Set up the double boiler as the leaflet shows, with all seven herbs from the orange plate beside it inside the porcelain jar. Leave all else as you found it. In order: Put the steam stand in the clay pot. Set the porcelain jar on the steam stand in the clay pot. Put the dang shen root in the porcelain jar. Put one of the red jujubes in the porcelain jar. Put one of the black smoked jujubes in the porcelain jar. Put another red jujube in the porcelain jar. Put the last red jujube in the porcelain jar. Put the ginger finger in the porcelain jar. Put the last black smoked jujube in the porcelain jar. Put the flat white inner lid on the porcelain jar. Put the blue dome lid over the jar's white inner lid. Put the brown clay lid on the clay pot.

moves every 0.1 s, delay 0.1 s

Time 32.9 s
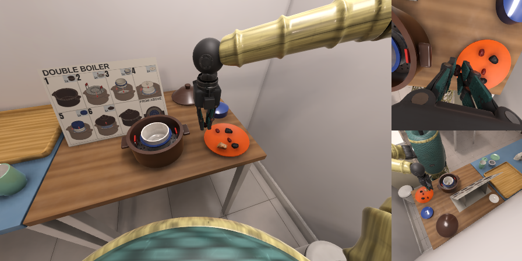C544 R503586351500600500598500518015e616498318 E499544

R446488488500487500500e455490518
R446492488500488501500e454493518
R445496487500487501500e452495518
R446498488500487501500e452497518
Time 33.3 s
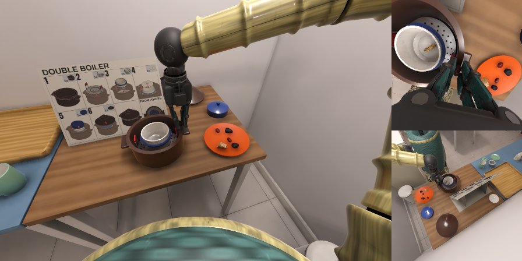C544 R477582345500600500592499539015e595494326 E499544

R452501489500489500500e456500516
R460502491500491500500
R476502494500495501500
R490501498
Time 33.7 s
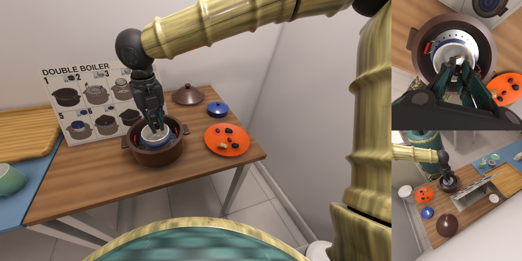C544 R463583341501600500588499548015e580493331 E499544

R498500500
hold
hold
hold
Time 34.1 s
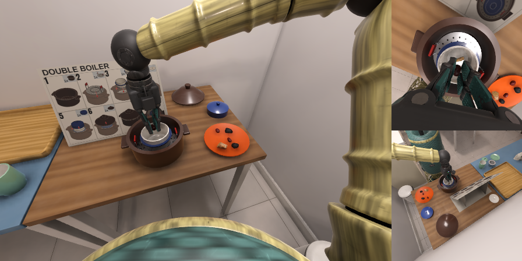C544 R462583342500600500588500548015e579493331 E499544

hold
R501510500
R501522499e498508507
R501532500e495513511
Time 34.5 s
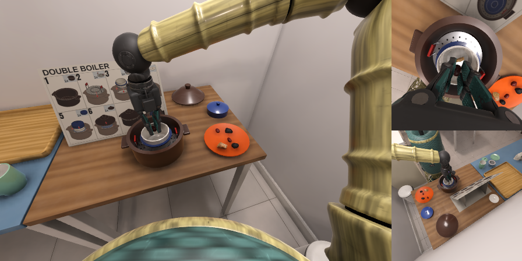C544 R463587342500600500588500548015e579495333 E499544

R500536500e493513512
R499530500
R500519500500500500510
R500508499500500500509
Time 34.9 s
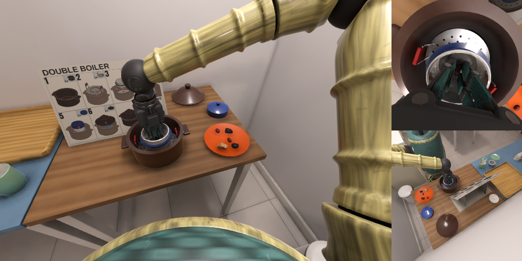C544 R463600342500600500588500548025e576499336 E499544

R500503499
R500500500
hold
hold
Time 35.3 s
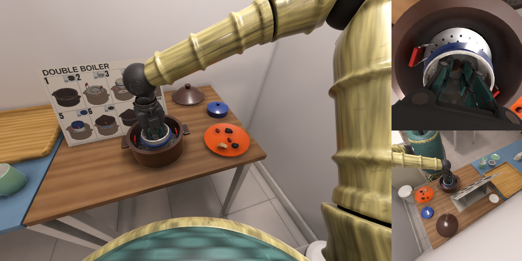C544 R463601342500600500588500548024e576499336 E499544

hold
hold
hold
R500489500
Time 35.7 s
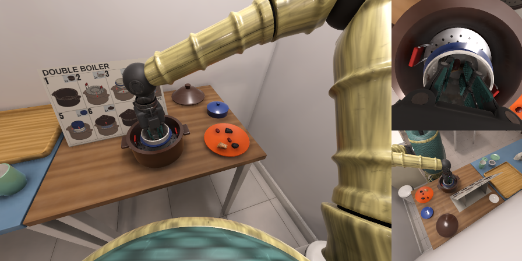C544 R463600341500600500588500548024e576499336 E499544

R500477500500499500500e506494494
R500465499500497500500e509492492
R501461500500496500530e510491491
R506464502500495500500e514493491
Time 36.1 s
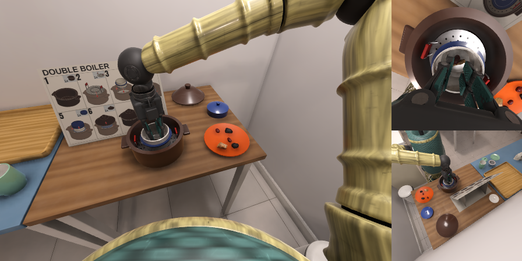C544 R463585342500600500585500552040e579496333 E499544

R515472504500493500500e521498492
R530482509500491500500e534504493
R543489513500490500500e544510493
R550498514500489500500e549515493
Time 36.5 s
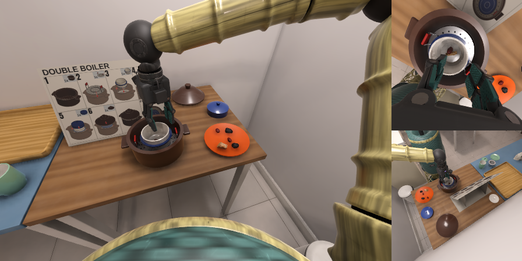C544 R475578345499600500579500562054e593497330 E499544

R551504514500488499500e550519493
R550509514500488499500e547521492
R550512514500489499500e546523491
R550514513500489499500e545524490
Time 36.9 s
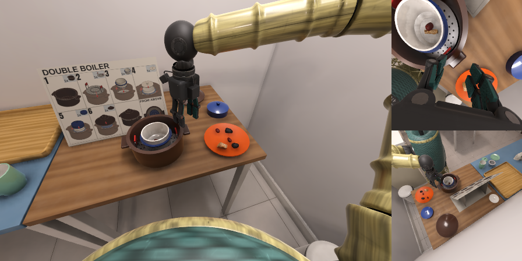C544 R500582352500600500565500576054e614506326 E499544

R548516514500489499500e542523488
R547519514500489499500e541525487
R547519513500489499500e540525485
R547520513500489500500e538527484
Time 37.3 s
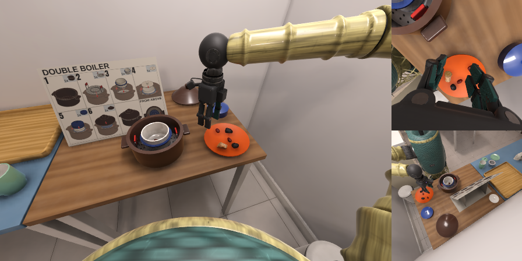C544 R520590358500600500552500586054e632517320 E499544

R545521513500489500500e535526484
R540520511500490499500e530523485
R533516509500492499500e523519487
R520510505500495499500
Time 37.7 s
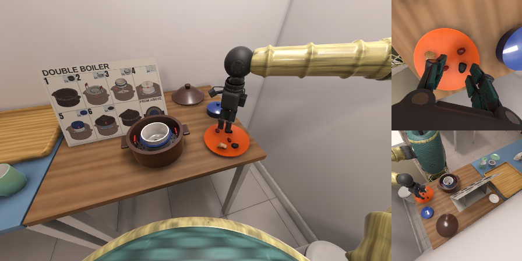C544 R537598362499600500540501592054e646528313 E499544

R508504502
R501501501
hold
hold
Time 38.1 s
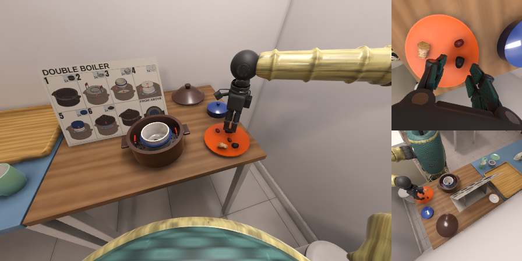C544 R538598363500600500539500592054e647529312 E499544

hold
hold
hold
R498506502501499500482
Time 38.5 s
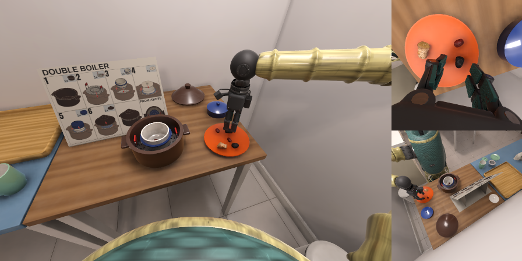C544 R538598363500600500539500592054e647529312 E499544

R497513505501497500500
R498519504500496500500
R499522503500497500500
R499518501e500509505
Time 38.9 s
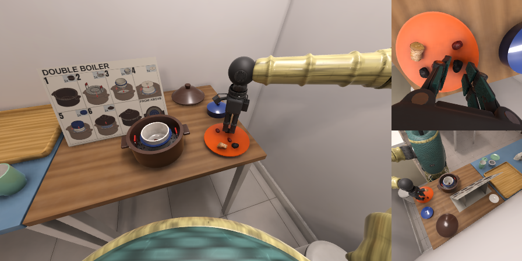C544 R537606364500600500535500594036e646531315 E499544

R499512500e502508503
hold
R500501499
hold
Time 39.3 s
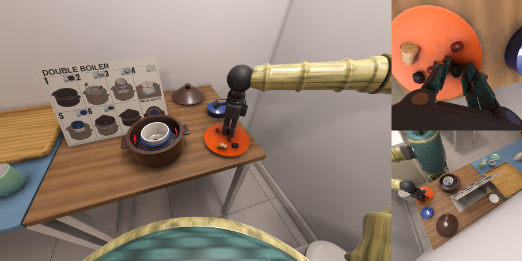C544 R537609364500600500534500594036e646533316 E499544

R500500500500500500478
hold
hold
hold
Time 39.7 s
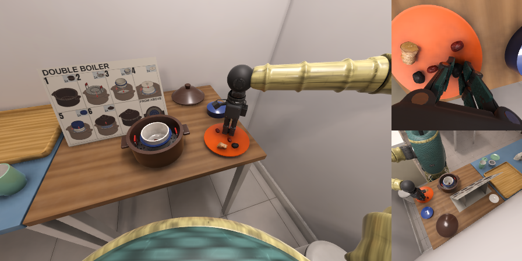C544 R537609364500600500534500594020e647533316 E499544

hold
R499499500500500500493
R499499500500500500504
hold
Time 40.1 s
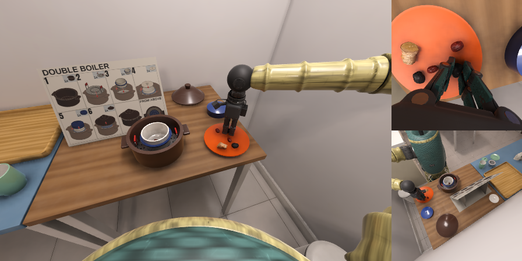C544 R537609364500600500534500594020e646533316 E499544

hold
hold
hold
R500489500
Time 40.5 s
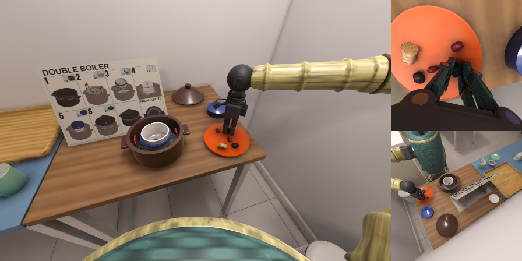C544 R537609364500600500534500594020e646533316 E499544

R499477500
R495468498500502500500e497487496
R489466496500505500500e492484499
R476467493500507500500e483479506
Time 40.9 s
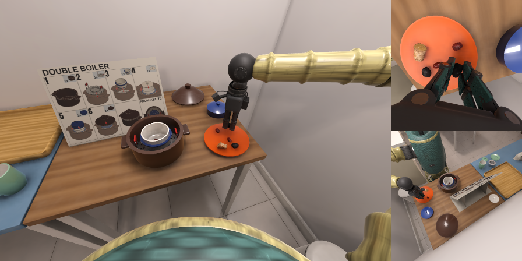C544 R535597364500600501538500593020e645527314 E499544

R463470488499507500500e473476513
R455477486499507499500e466474517
R452483485500507500500e463475517
R451487485500508501500e461477517
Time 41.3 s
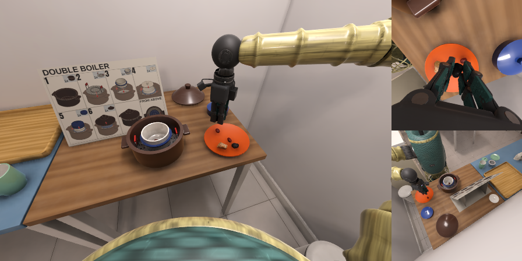C544 R517587358501600500548500588020e631516321 E499544

R450490485500508501500e460479517
R449492485500507501500e457480517
R449494484500507500500e456481515
R450496484500508500500e454483514
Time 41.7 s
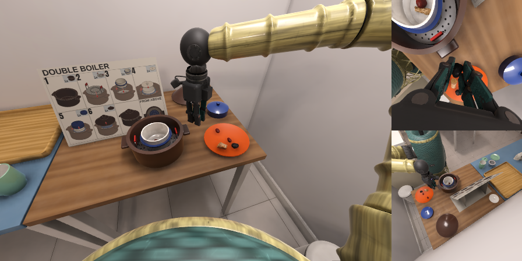C544 R495583351501600500557499582020e612507328 E499544

R450497485500508501500e454484512
R449498485500507501500e453484511
R450500485500507501500e452486510
R455501486500506501500e456489507
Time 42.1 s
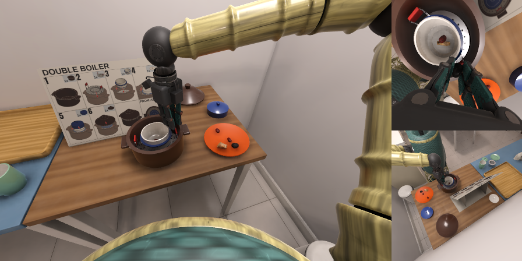C544 R471583344501600500567499574020e591500333 E499544

R464501489500505501500e465493505
R478500494500503501500
R491500498
hold
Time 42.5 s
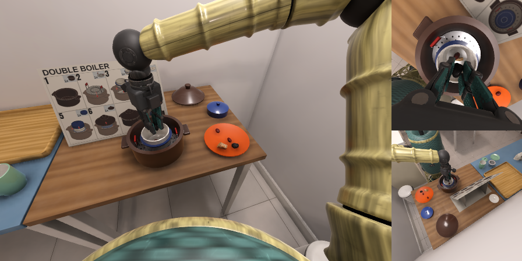C544 R463583342500600500570500572020e581498334 E499544

R500500500
hold
hold
hold
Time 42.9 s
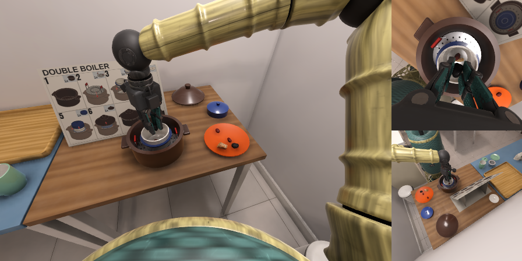C544 R463583342500600500570500572020e581498334 E499544

R500510500
R499521500
R499531500e494512510
R500534500e495514511
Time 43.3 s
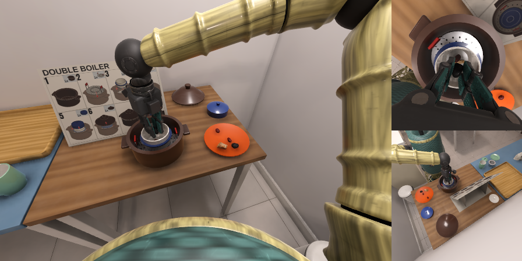C544 R463593342500600500570500572020e579500337 E499544

R500528500e495511509
R500518499500500500510e496506505
R500509499500500500509e498503502
Re500501500
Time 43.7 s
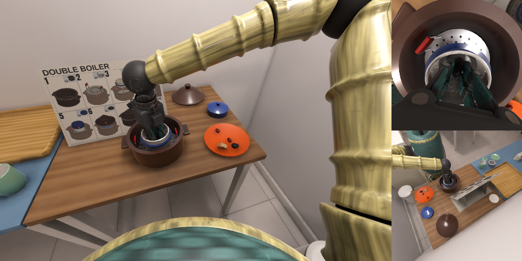C544 R463600342500600500570500572029e578504339 E499544

hold
hold
hold
hold
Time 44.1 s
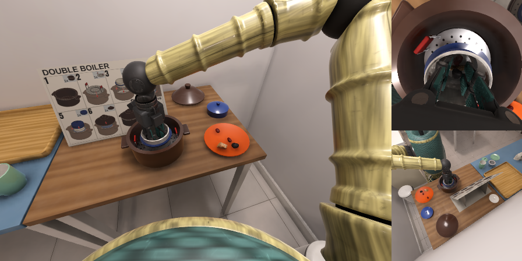C544 R463600342500600500570500572029e578504339 E499544

hold
R500489500
R500477500500501500500e504492494
R500466499500502500500e506488490
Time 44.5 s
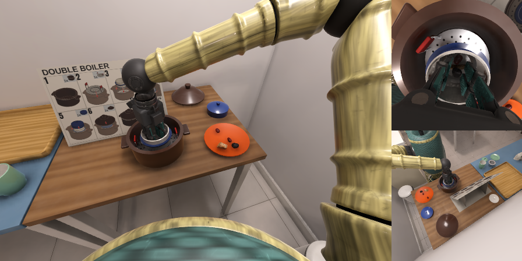C544 R463595342500600500570500571029e579502338 E499544

R501463500500504500525e506486488
R507465503500506500500e511487487
R516473506500506500500e518491488
R530484511500507500500e530496488
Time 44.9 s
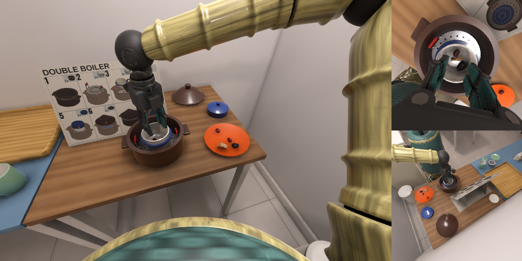C544 R466581343500600500575500566054e584496332 E499544

R541492515500509500500e539501488
R548500517500510500500e543506488
R549507518500511499500e543509488
R548512518500511499500e540511488
